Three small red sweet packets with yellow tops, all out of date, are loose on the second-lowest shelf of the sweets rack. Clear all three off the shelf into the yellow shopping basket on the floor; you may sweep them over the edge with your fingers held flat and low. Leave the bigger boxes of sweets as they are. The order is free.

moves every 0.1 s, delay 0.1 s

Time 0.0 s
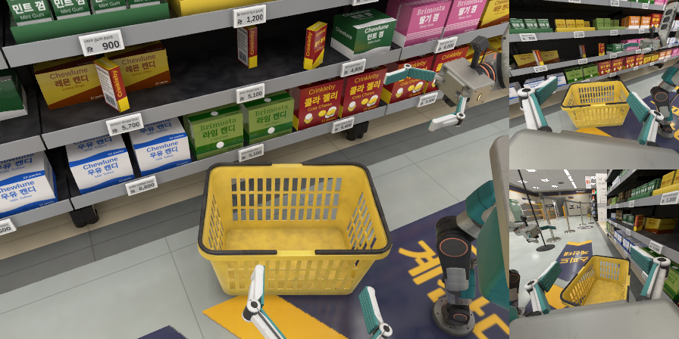C542 R579612430408507462461485591144e661528473 L519618327501507600596528497144e585566241

hold
R499499500 L499499500
Re500500503 L499498500e501503498
R499498501e499500506 Le503506496
Re499501508 L499499500e505510494
Re498502511 Le506513492
R499499500500500501500e497503512 Le506515491
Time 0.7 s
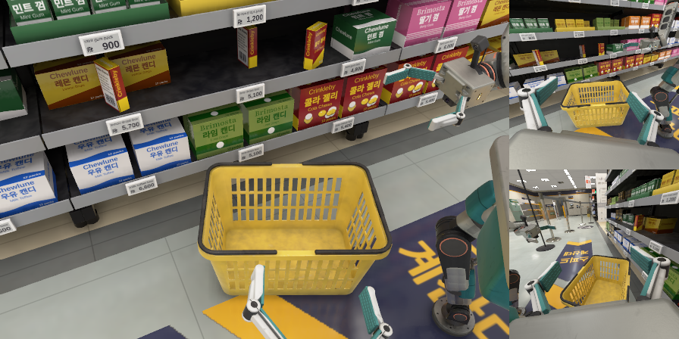C542 R579612430408507462462485591144e660528475 L519618327501507600596528497144e586568239

Re495503513 L499498501e506517490
Re494503514 L499498501501500501500e506518490
Re493503514 Le506518490
Re493503514 Le506518490
R500499500e492503513 L499499500e505517491
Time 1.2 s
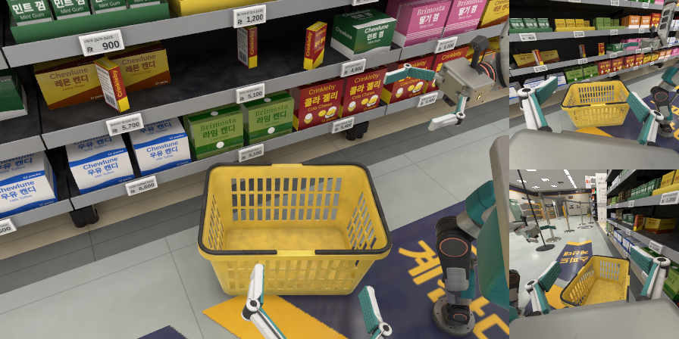C542 R579612430408507462462485591144e659529480 L519618327502507600596528496144e588574236

Re492503512 Le504515492
R500500500e493503510 L500500500e503513493
R500500500e494503508 Le503511494
R500501500500500500500e495503506 L501501500e503509496
R501501500e496502504 Le502506497
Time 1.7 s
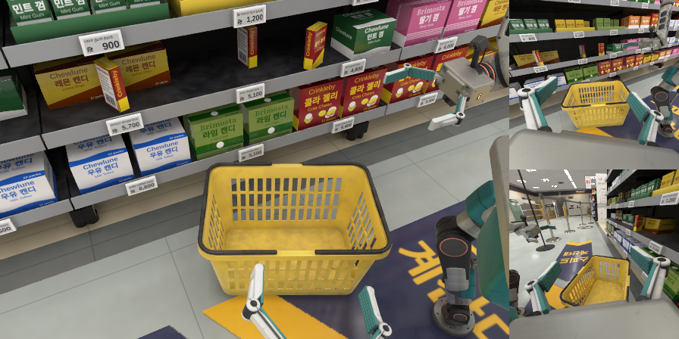C542 R579612430408507462462485591144e655530485 L519618327501507600596528497144e590581232

L501501500500500499500
hold
hold
hold
R496500513498507498460
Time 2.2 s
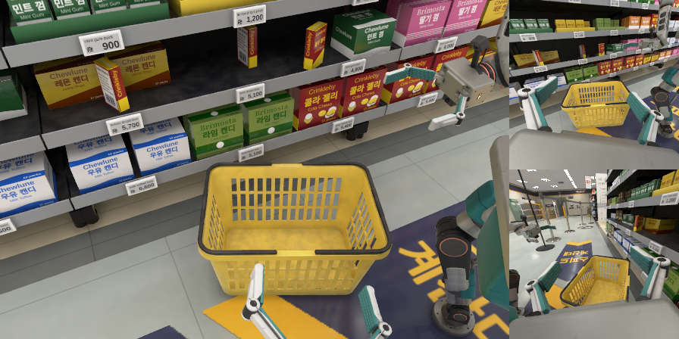C542 R579612430408507462462485591144e654530486 L519618327501507600596528497144e590582231

R492499527497515495460
R490497538496521493460
R490497541496522493500
R490498541496523493466
R489498541496523493500
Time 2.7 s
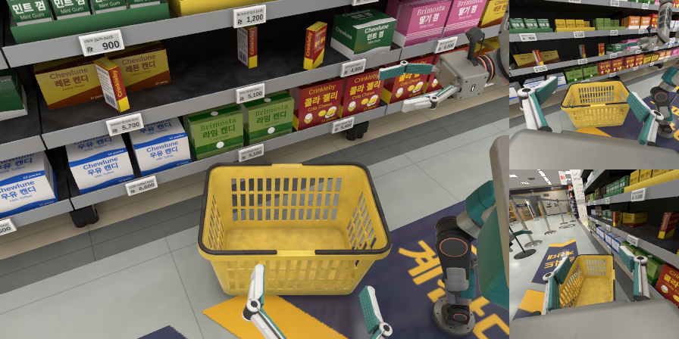C542 R576611442402513484483491598097e654527487 L519618327501507600596528497144e590582231

R490498541495523493500
R490497541495523493500
R490497541496523493500
R490497541496523493500
R490497541496523493500
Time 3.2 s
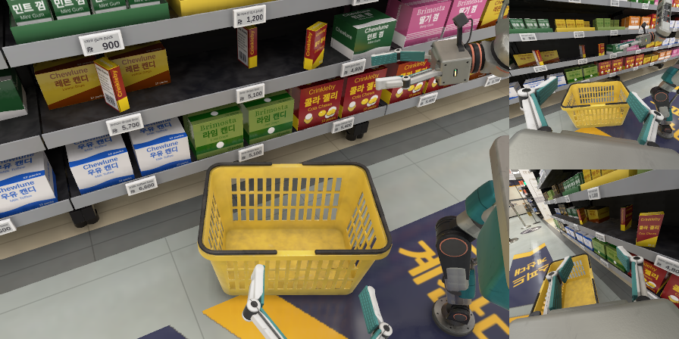C542 R571610460404523516516498599097e652522489 L519618327501507600596528497144e590582231

R490497541496523493500
R490497541496523493500
R490497541496523493500
R491497541496523493500
R490498540496522493500
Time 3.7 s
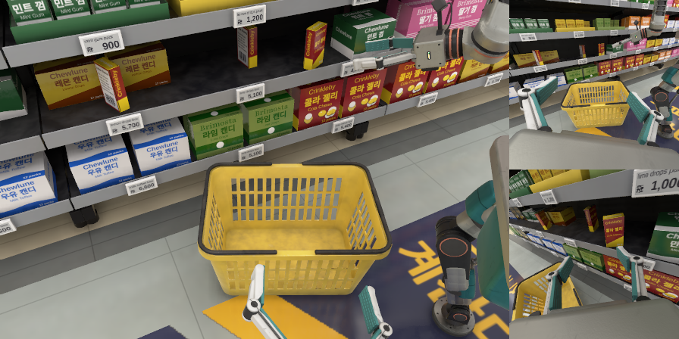C542 R566608478417534545548501588097e649519491 L519618327501507600596528497144e590582231

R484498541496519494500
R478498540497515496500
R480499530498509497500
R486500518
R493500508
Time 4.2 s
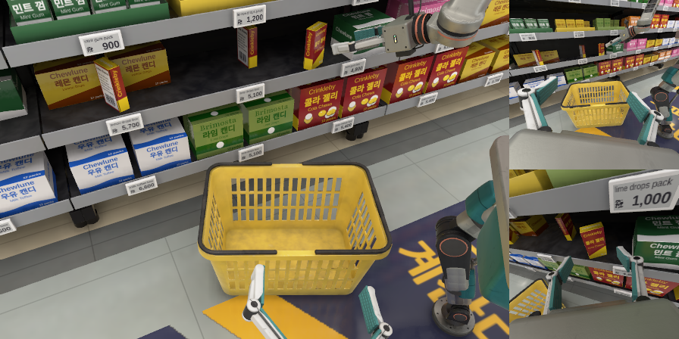C542 R559607494432542560567500575097e646518492 L519618327501507600596528497144e590582231

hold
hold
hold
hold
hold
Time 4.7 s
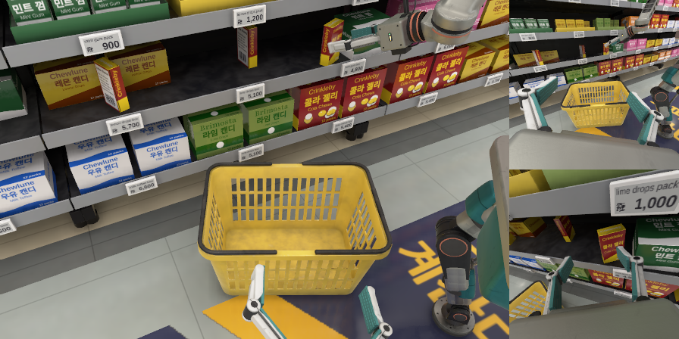C542 R558607495433542561567500574097e646518493 L519618327501507600596528497144e590582231

R487505512
R473509523
R462511532
R461511532
R465507530
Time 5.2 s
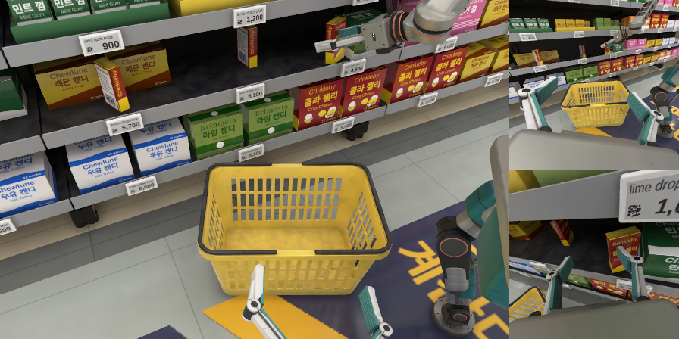C542 R547611504433542561567500574097e646524491 L519618327501507600596528497144e590582231

R471504525
R482501516
hold
hold
R499500500500499500463
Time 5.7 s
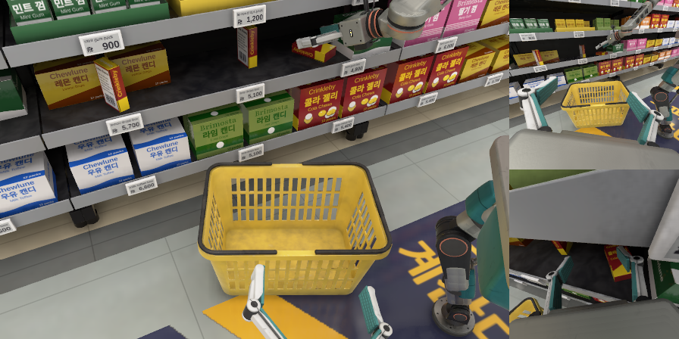C542 R540612511433542561567500574097e644529490 L519618327501507600596528497144e590582231

hold
R500500500
hold
hold
hold
R504503502501508501540
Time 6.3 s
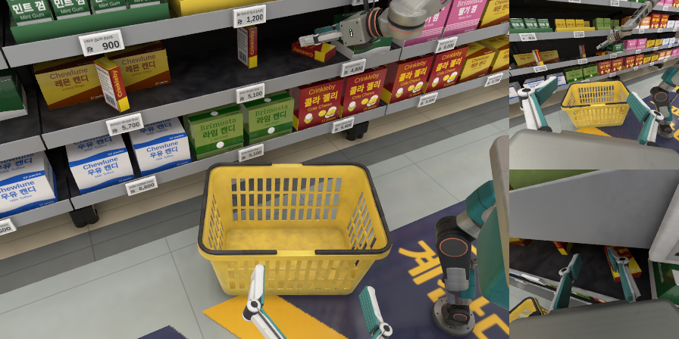C542 R540612511432542560566500575060e644528490 L519618327501507600596528497144e590582231

R508506503502515501540e498528491
R511509503502521502540e496539487
R512509503502522501540e495542484
R512509503502523501524e494545481
R512509504502523501500e492544480
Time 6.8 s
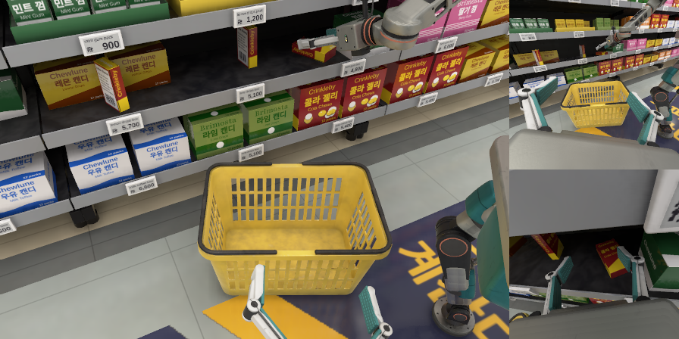C542 R543614512445540573580500560104e644539487 L519618327502507600596528497144e590582231

R513511505503523502500
R512514506503521502500
R509521509502517501500
R506526513501512500500
R502526517
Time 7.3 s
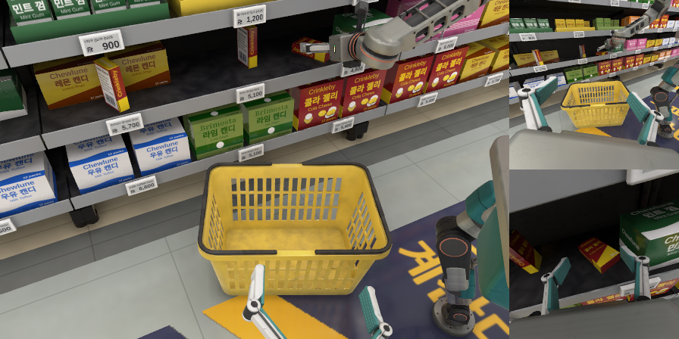C542 R548619514470536588595500532110e639557478 L519618327501507600596528497144e590582231

R499521519
R496513520
R495507519e493499503
R495503512
R494501504500499500500
